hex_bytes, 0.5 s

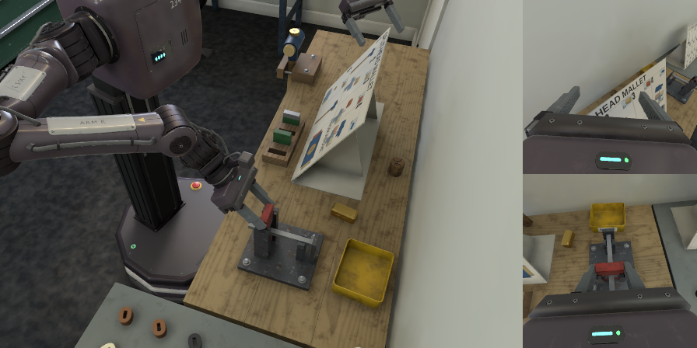R 6 736 528, 63 74 -22, -32 0 -95, 50. L 303 568 965, 42 45 -79, -89 4 -46, 110. Base. Camera 878, 0 75 66, 100 0 0

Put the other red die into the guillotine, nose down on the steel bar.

7F07FC81E80080080070D800800800800800800000800800800
